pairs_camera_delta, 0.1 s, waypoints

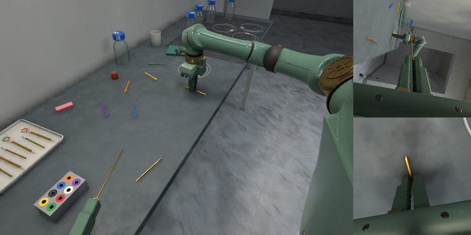R 65 -120 907, 0 75 66, 58 -54 61, 6. L -153 163 404, 15 -64 75, -1 -76 -65, 2. Camera 517, 0 -75 -66

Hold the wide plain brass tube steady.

R: position x=-1 y=-23 z=-21 rotation rx=-0.2 ry=-0.7 rz=-0.1 grip=-6 | L: position x=+0 y=+0 z=+0 rotation rx=+0.5 ry=+0.2 rz=+0.1 grip=-2
